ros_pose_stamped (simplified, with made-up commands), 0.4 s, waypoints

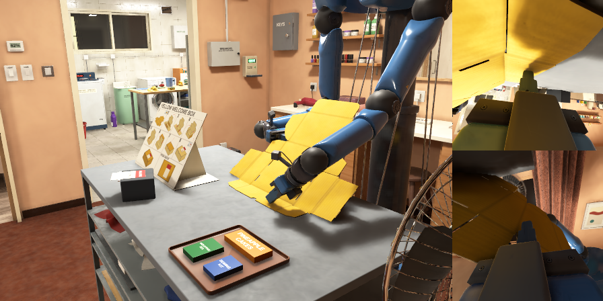R 367 -99 979, 11 99 -2, -99 11 -1, 0. L 612 64 861, 10 -70 -71, 99 14 0, 0. Base. Camera 1306 894 1316, -52 -81 -26, -84 54 -3
right_pose: {position: {x: 0.3672, y: -0.0990, z: 0.9792}, orientation: {x: -0.478, y: 0.532, z: 0.465, w: 0.522}}
right_gripper: {position: 0.0000}
left_pose: {position: {x: 0.6124, y: 0.0645, z: 0.8610}, orientation: {x: 0.606, y: 0.698, z: -0.248, w: 0.290}}
left_gripper: {position: 0.0000}
base: {forward: 0.0000, left: 0.0000, turn_left: 0.000}

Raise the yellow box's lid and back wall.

right_pose: {position: {x: 0.3299, y: -0.0978, z: 0.9341}, orientation: {x: -0.457, y: 0.539, z: 0.457, w: 0.540}}
right_gripper: {position: 0.0001}
left_pose: {position: {x: 0.6116, y: 0.0642, z: 0.8497}, orientation: {x: 0.606, y: 0.701, z: -0.245, w: 0.283}}
left_gripper: {position: 0.0001}
base: {forward: 0.0000, left: 0.0001, turn_left: 0.000}
